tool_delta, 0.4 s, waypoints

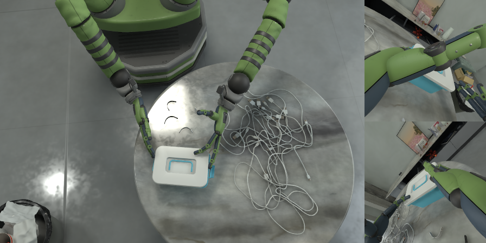R -81 1194 451, 94 23 -26, -30 14 -95, 30, tips 62 122 85, 27 162 112, 4 173 119. L 1 1205 412, -88 41 -25, -30 -7 95, 110, tips 144 -20 46, 23 -113 143, 4 -176 116. Camera 1777, -3 93 36, 100 3 0

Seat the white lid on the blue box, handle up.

R501499502502500499499t501500499i500500500m502497503 L500502502498500500480t500500500i497511503m499511513
